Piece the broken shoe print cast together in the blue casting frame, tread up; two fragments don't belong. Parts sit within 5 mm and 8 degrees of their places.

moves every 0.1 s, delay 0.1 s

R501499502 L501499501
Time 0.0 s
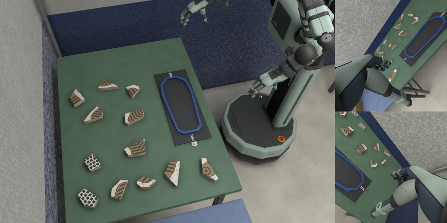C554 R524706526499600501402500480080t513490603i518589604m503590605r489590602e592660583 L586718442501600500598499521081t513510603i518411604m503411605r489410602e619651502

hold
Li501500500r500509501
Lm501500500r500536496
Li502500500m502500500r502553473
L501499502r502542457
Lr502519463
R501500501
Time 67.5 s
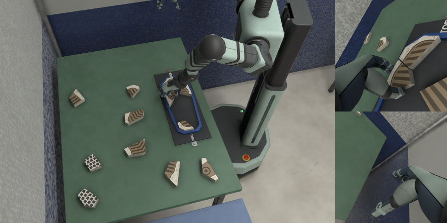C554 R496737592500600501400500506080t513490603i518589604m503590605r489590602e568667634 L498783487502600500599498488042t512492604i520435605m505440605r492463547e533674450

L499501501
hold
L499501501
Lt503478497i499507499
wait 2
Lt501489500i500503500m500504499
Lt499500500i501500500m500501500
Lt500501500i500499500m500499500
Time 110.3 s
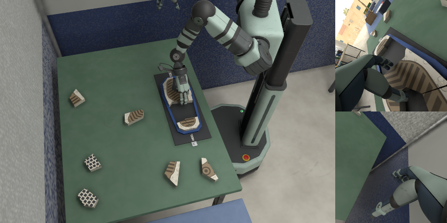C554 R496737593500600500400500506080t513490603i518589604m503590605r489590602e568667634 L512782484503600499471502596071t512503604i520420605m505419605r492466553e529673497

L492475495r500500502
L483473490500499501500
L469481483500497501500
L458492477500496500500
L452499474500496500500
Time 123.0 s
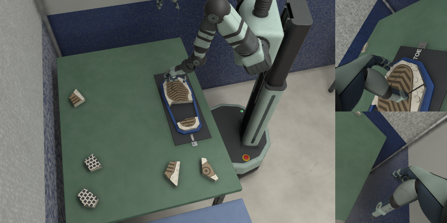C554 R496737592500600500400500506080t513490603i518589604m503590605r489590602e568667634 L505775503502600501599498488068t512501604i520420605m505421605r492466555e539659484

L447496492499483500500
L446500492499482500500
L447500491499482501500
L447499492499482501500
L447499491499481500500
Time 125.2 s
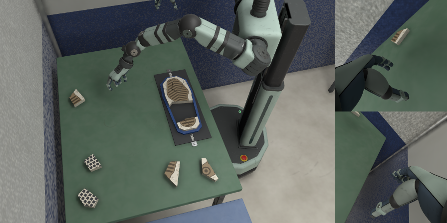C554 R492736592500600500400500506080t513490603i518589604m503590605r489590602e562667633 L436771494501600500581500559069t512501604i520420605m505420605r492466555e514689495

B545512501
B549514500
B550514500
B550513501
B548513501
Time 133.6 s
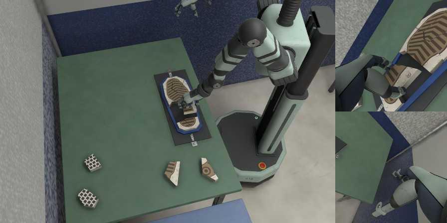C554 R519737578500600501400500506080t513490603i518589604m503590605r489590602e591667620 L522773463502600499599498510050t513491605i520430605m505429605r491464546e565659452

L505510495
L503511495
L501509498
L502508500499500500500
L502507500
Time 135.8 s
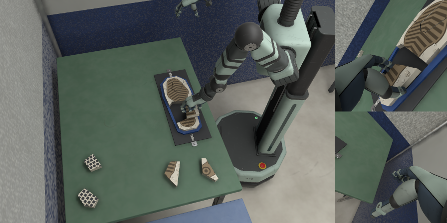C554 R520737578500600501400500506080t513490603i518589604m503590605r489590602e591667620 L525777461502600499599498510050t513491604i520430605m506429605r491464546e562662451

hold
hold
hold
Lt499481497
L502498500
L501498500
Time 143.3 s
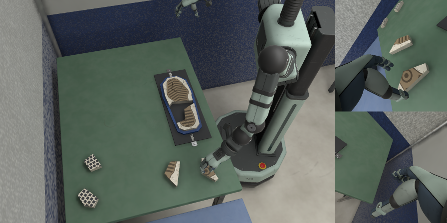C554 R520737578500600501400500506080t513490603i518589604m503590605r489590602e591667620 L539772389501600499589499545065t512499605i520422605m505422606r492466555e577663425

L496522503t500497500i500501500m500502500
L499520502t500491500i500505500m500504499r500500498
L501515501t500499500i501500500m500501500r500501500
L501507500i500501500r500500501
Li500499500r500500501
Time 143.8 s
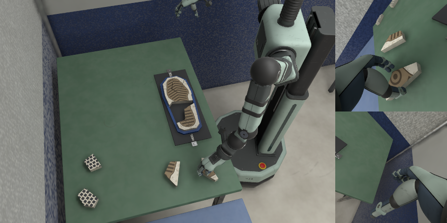C554 R520737578500600501400500506080t513490603i518589604m503590605r489590602e591667620 L536782391501600501589499546051t513491605i520428605m505428605r492466554e572671420

L501499501
hold
Lt500499500i500501500m500502500
L501500500t500495500i500504500m500505500
L500501500m500505500
Lt500496500i500504500m500505500
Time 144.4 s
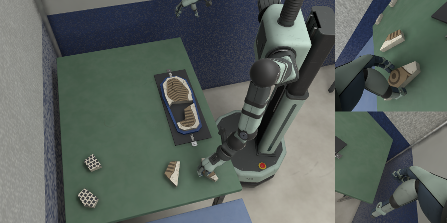C554 R520737578500600501400500506080t513490603i518589604m503590605r489590602e591667620 L536783390501600500589499546049t513492605i520429605m505430606r492466556e572671419

Lt500496500i500505500m500505500
Lt500496500i500505500m500506500
Lt500496500i500505500m500506500
Lt500501500i500505500m500500499
Li500505500
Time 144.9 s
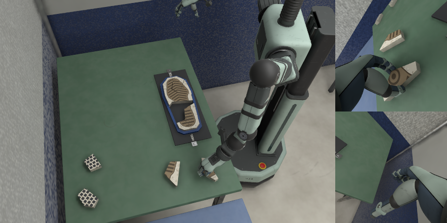C554 R520737578500600501400500506080t513490603i518589604m503590605r489590602e591667620 L536784390501600500589499546040t513488605i520436606m505436606r492466556e572672419

Li500503500
Lt501491499m500505499r500500499
Lt501485498i499505499m500508499r500500497
Lt501490499i500503499m500505500
Lt500489499i499504499m500505499r500500498
L501497501t500487498i499505498m500506498r500500498
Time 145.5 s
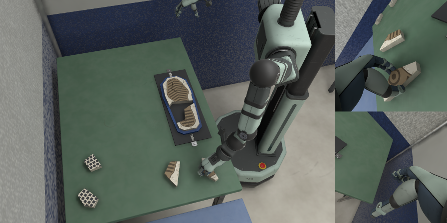C554 R520737578500600501400500506080t513490603i518589604m503590605r489590602e591667620 L536784390501600500589499546037t513488604i520438606m505437605r492466553e572672419

L501490501t500486498i499506499m500507498r500500498
L500480502499499500500t501486498r500500498
L499471508499497501500r500500498
L496467518500493501500t501485497i499507499m500508498r500500498
L491476534500486500500t501483497r500499498
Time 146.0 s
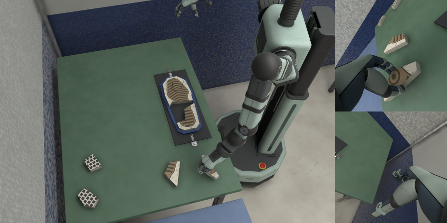C554 R520737578500600501400500506080t513490603i518589604m503590605r489590602e591667620 L536777392501600500588499548037t513487605i520438605m505437605r492466550e573666424

L487488547500481500500t501481496i499509498m500509497r500499498
L486497554500479500500
L485499556501478501500r500499499
L486499556501477501500
L488499555501477500500
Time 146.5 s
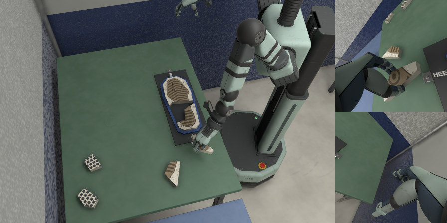C554 R519737578500600501400500506080t513490603i518589604m503590605r489590602e591667620 L529771415501600500568500573036t513487604i520439605m505437605r492465548e563660458

L488500555500476500500e502509560
L488500554500476500500e505505534
L486499554501477501500e502502514
L485499553501477500500e496505503
L486500551501477500500e489510499
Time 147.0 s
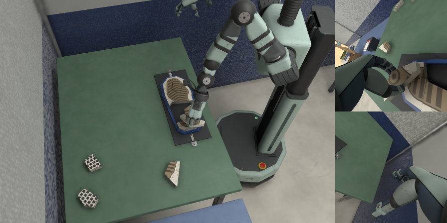C554 R520737578500600500400500506080t513490603i518589604m503590605r489590602e591667620 L522770443500600498531501595036t513487604i520439605m505437605r492464547e562663483

L487500551500478500500e485516501
L489500546500480500500e485519508
L492503538501483499500e486520511
L495507525501489500500e486519506
L498510511500495500500
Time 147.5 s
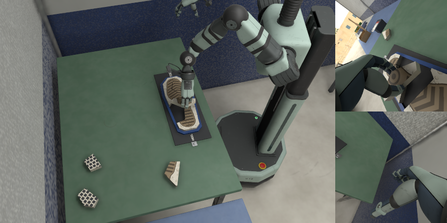C554 R520737578500600500400500506080t513490603i518589604m503590605r489590602e591667620 L515771469501600499493501600036t513487604i520439605m505437605r492464547e556671486

L500507502500498500500
L501502500
hold
hold
hold
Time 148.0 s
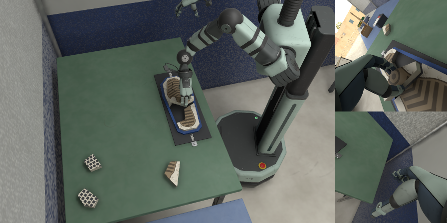C554 R520737578500600500400500506080t513490603i518589604m503590605r489590602e591667620 L514774472501600499488501599036t513487604i520439605m505437605r492464547e553674487

hold
L501500497
hold
hold
hold
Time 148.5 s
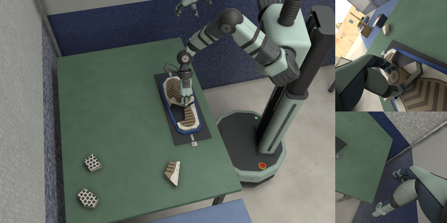C554 R520737578500600500400500506080t513490603i518589604m503590605r489590602e591667620 L514774472501600499489501599036t513487604i520439605m505437605r492464547e553674486

L501500499497500499500e495509504
L501501500493499497500e493516510
L501502500492499497500
L501503500492499497500e495518513
L501504499
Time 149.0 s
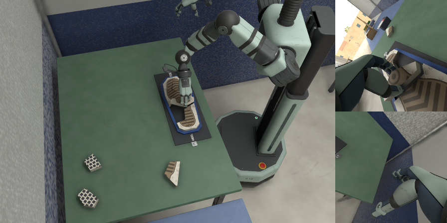C554 R520737578500600500400500506080t513490603i518589604m503590605r489590602e591667620 L514775472504599490488511599036t513487604i520439605m505437605r492464547e552679490

L501505499
L501503498e495506497
L502502499e494506495
L501500500e496505497
L500500502e497504498
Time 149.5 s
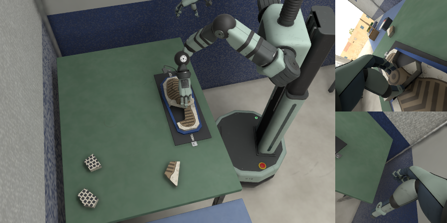C554 R520737578500600501400500506080t513490603i518589604m503590605r489590602e591667620 L515777472506599487488513598036t513487604i520439605m505437605r492464547e549683490

L500501500503500502500
L502503498506500503500
L502504496508500503500
L502504496508500503500
L501503498506500502500
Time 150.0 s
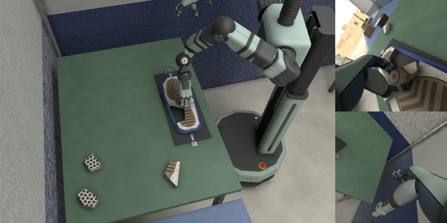C554 R520737578500600500400500506080t513490603i518589604m503590605r489590602e591667620 L514779472502600496487505599036t513487604i520439605m505437605r492464547e548682484

L501503500503500501500
L501501501501500501500
hold
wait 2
L501500499t501491499i499504499m500505499
Lt500499500i500500501m500501500
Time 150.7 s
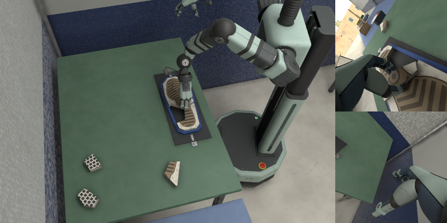C554 R520737578500600500400500506080t513490603i518589604m503590605r489590602e591667620 L514780472500600500487500599037t513487604i520438605m505437605r492464547e547680480

Lt500501500i500499500m500499500
hold
Lt500501500i500499500m500499500
Li500499500m500498500
Lt500504500i500495500m500494500
Lt500505500i500492500m500491501r500501504
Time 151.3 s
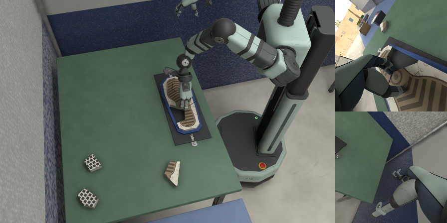C554 R520737578500600500400500506080t513490603i518589604m503590605r489590602e591667620 L514780472500600500487500599040t513489605i520436606m505436605r492464547e547681480

Lt500504500m500491501
Lm500492501r500501505
Lm500494500r500501504
Lr500501504
hold
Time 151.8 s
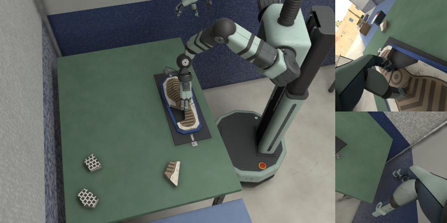C554 R520737578500600500400500506080t513490603i518589604m503590605r489590602e591667620 L514780473500600500487500599054t512493605i520429606m505426605r492466553e547680480

Lm500499500
hold
Lm500500501
Lm500501501
L501495499t500504500i500495500m500496501
L501487499t500508500i500491500m500491500
L500480491501505500500t500509500i500490500
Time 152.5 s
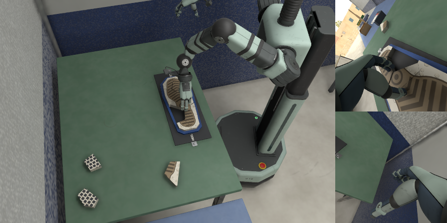C554 R520737578500600500400500506080t513490603i518589604m503590605r489590602e591667620 L514779472500600500487500599056t512494605i520427606m505424606r492467555e548680480

L498478477501512500500m500496500
L496483462500520500500
L494491452500526501500m500501500
L493498448500528501500
L493500446500529501500
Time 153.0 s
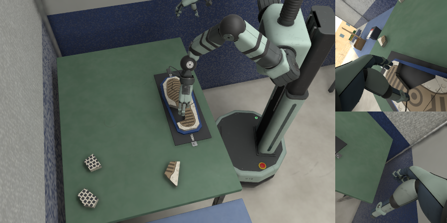C554 R520737578500600500400500506080t513490603i518589604m503590605r489590602e591667620 L512771459500600500514500599074t512503605i520417606m505417606r492467555e553670470

L493500446500529500500
L493499446500529500500
L493499446500529501500
L494499445499530501500
L494499445499530501500e528508438
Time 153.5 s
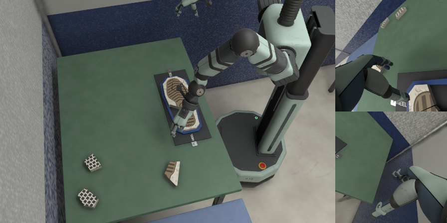C554 R520737578500600500400500506080t513490603i518589604m503590605r489590602e591667620 L508771431501600501563498578074t512503605i520417606m505418605r492467555e560665444

L494500445499530500500e530513441
L494500447499529500500e527517451
L494500448499529500500e522520459
L494500453499527500500
L495500458499524500500
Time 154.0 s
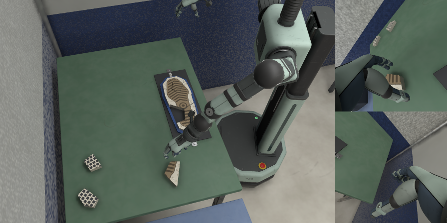C554 R520737578500600501400500506080t513490603i518589604m503590605r489590602e591667620 L504771402501600501594499535074t512503605i520417606m505418605r492467555e575672416

L497499468499519500500
L498499476499514500500
L499498486500509501500
L501499495
hold
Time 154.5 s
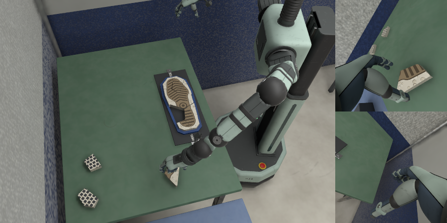C554 R520737578500600501400500506080t513490603i518589604m503590605r489590602e591667620 L502771386501600500600499503074t512503605i520417606m505418605r492467555e578680408

hold
hold
hold
L500498503
hold
L501498503
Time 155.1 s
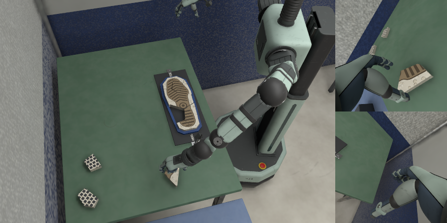C554 R520737578500600501400500506080t513490603i518589604m503590605r489590602e591667620 L501771386501600500600499503074t512503605i520417606m505418605r492467555e578681408

hold
hold
L499507501
L496515501
L496522501
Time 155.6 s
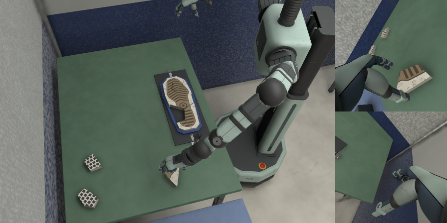C554 R520737578500600501400500506080t513490603i518589604m503590605r489590602e591667620 L501773387501600500600499503074t512503605i520417606m505418605r492467555e577681408

L497523501499499500500
L499520501
L501514501
L502507501
hold
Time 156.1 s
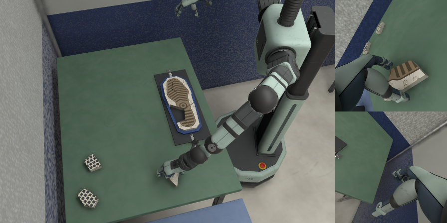C554 R520737578500600501400500506080t513490603i518589604m503590605r489590602e591667620 L499783387501600500600499504074t512503605i520417606m505418605r492467555e573688407

hold
hold
L499498503t500497500i500502500m500503500
L498498505t500495500i500504500m500505500
hold
Lt500496500i500503500m500505500
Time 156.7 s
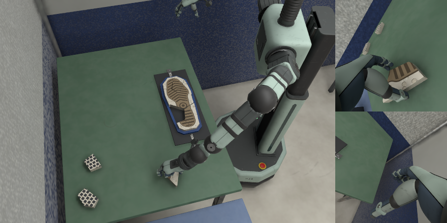C554 R520737578500600501400500506080t513490603i518589604m503590605r489590602e591667620 L499783388501600500600499504066t513500605i520420606m505421605r492467555e572689407

Lt500501500i500503500m500505500
Lt500501500i500503500m500505500
Li500503500m500505500
Li500503500m500505500
Li500503500m500505500
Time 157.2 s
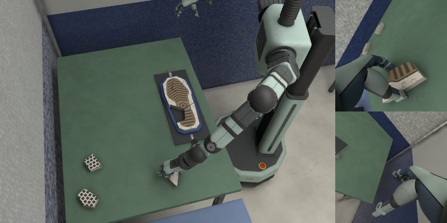C554 R520737578500600501400500506080t513490603i518589604m503590605r489590602e591667620 L499784388501600500600499504061t512500605i520425606m505429606r492467555e572688407

Li500503500m500500499
Li500503500m500499500
Li500503500
Li500504500
L501497501i500504500
L501490501i500504500
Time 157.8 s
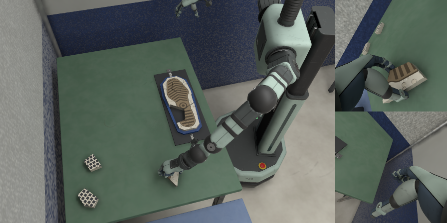C554 R520737578500600501400500506080t513490603i518589604m503590605r489590602e591667620 L499784388501600500600499504057t513500605i520431606m505429606r492467555e572689407

L501481502500501500500i500505500
L501472507500506501500i500505500
L503469512500512501500i500506500
L504476521501520500500i500506500
L505488527500527500500i500506500
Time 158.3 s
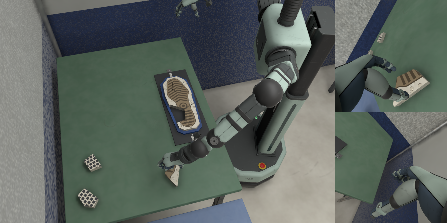C554 R520737578500600501400500506080t513490603i518589604m503590605r489590602e591667620 L499772391500600500600500491053t513500605i520439606m505429606r492467555e575682408

L505496530500531500500i500507500
L505499531500532500500i500507500e495506500
L506499531501532500500i500507500
L506499531501532500500i500507500
L506498532500532500500i500507500
